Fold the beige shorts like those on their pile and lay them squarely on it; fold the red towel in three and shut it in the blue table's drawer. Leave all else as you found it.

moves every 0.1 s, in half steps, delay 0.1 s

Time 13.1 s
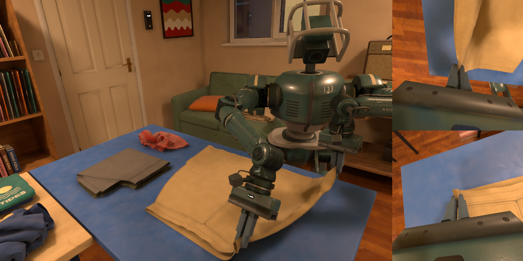C521 R518622361463582456427503568005e522567458 L605614423503600497434504575003e677562418

R490480509498504494500 L476460521497502495500
R490482509497504495500 L476460521497504495500
R490484509497504495500 L477462523497504495500
R488484509498504494500 L477464523497502495500e466456513
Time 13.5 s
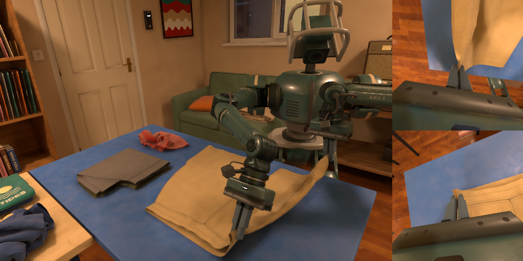C521 R515617363466583455430509571005e518565461 L600604428507600495436509576003e669557419

R490484509498504494500 L478466520e472446518
R492486508499504496500 L480470518497502497500e475460515
R493490506499502496500 L483476515e476476510
R497496503 L490486509e485488506
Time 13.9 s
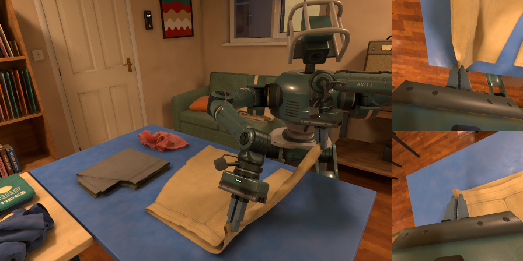C521 R513614365467583455432512573005e515563463 L595597432510599493437512576003e662547422

R498498501 L497494503e494498502
hold
hold
L500500500499500498500
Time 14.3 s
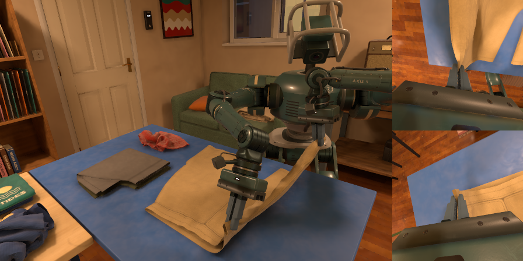C521 R513613365468584455433514573005e515563463 L593594433511599492437513577003e660546422

hold
hold
hold
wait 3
B499499500
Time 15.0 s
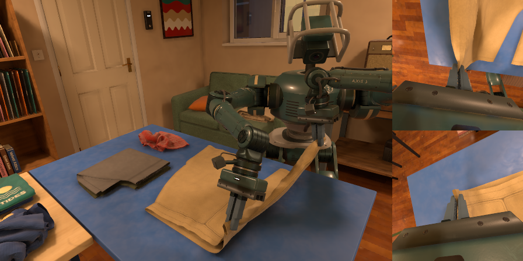C521 R512613365468584455433513573005e515563463 L593594433511599492437514577003e660546422

B497495502
L501500502 B494488505
L501500502 B491481508
B488475511
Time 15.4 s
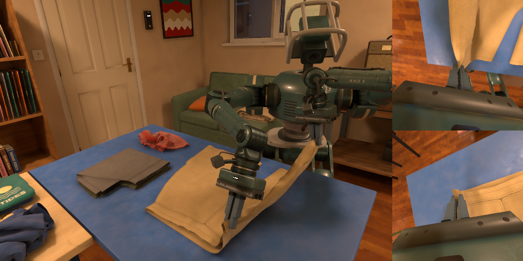C521 R511613367469584455432513572005e513563464 L592595436511599492436513576003e659546424

B486471513
B485468513
B484467514
B485468514
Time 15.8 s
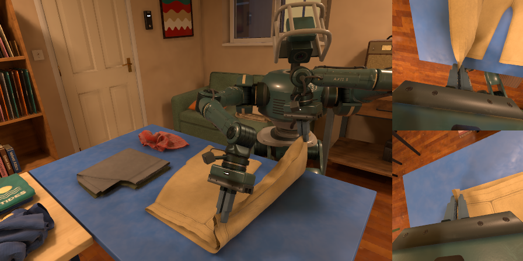C521 R507613372470584454429513570005e505563470 L584595444512599492434513574003e652546435

B486471513
B488474511
B490480508
B494487505
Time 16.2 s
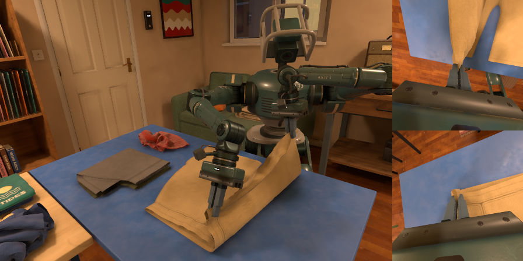C521 R502613377472584453427514567005e496563475 L578594451512599493431514571003e645546446

B497494503
hold
B500500500
B499499500
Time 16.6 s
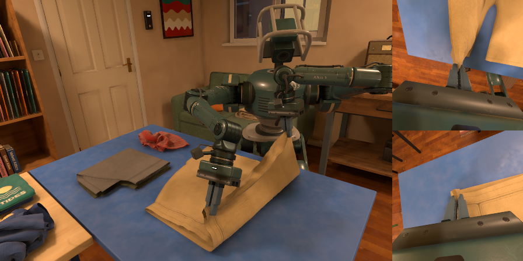C521 R501613378473584452426514566005e494563476 L575595454512599493430514571003e643546449

B498497501
B498495502
B498495502
B497494503
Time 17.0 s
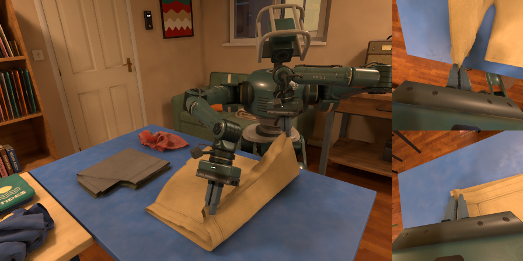C521 R500613379473584452426513566005e493563477 L574594455512599493430514570003e642546450

B497494503
B497493503
B496492503
B496491504
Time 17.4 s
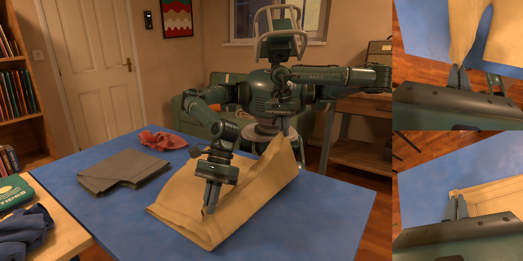C521 R500613380473584452426513565005e491563478 L573594456512599493430514570003e640546452

B496491504
B496491504
B495491504
B495491504
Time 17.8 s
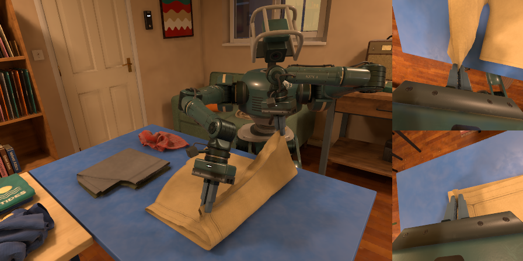C521 R498613381474584452425513564005e489563479 L570595459512599493429514569003e638546455

B495491504
B496491504
B496490504
B495490504
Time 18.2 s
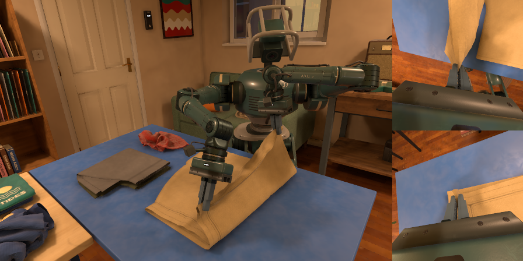C521 R496613383474584452424514564005e486563480 L568594461512599493428514568003e636546458

B495491504
B496492503
B496492503
B496492503
